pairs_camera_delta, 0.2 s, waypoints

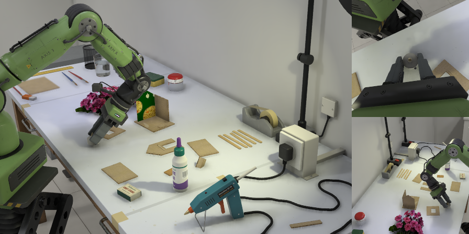R -254 60 1508, -62 77 15, -26 -38 89, 35. Camera 686, -4 -91 -41

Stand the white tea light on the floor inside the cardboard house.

position x=+9 y=-18 z=-3 rotation rx=+0.2 ry=+5.3 rz=+2.4 grip=-2
